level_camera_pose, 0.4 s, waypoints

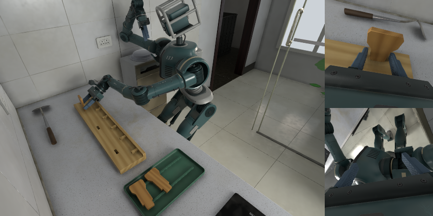R -114 319 1239, 22 91 -34, -20 38 90, 110. L -493 614 912, -69 50 -52, -60 0 80, 53. Base. Camera 1057, -2 58 81, 100 3 0
R471580560522591466480538590110 L377653478431550448440500580053 B500500500

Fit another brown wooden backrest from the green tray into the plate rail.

R472580560 L379652480431550448440500580070
